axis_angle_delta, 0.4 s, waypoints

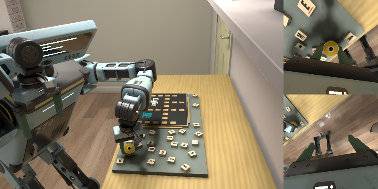R 367 -227 1136, 0 0 -100, 0 -100 0, 110. L 442 71 848, -14 14 -98, -73 -68 1, 45. Base. Camera 929 -628 1505, -45 78 -44, 88 47 -7

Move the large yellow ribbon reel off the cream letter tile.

right position: 0.0 0.0 0.0
left position: 2.0 -0.7 1.0; rotation: -0.75 -0.66 0.00 12.8; gripper: 3.7
base: 0.0 0.0 0.0
